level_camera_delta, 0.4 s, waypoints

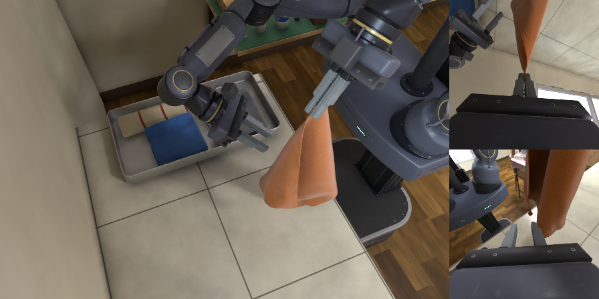R 80 663 438, 82 53 -24, -28 0 -96, 30. L 138 441 349, -48 78 -40, 64 0 -77, 2. Base. Camera 874, -1 85 53, 100 1 0

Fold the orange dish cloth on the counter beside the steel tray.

R502502496500496500500 L499500502500502500498
